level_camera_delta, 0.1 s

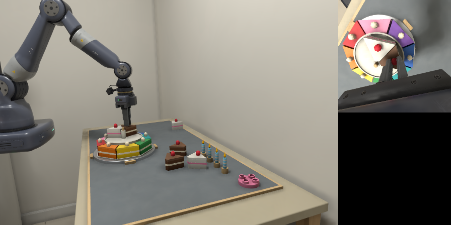R -191 224 987, -1 100 0, 19 0 98, 14. Base. Camera 348, -1 19 98, 100 5 0

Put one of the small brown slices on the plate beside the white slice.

R499501500500500500511 B500500500
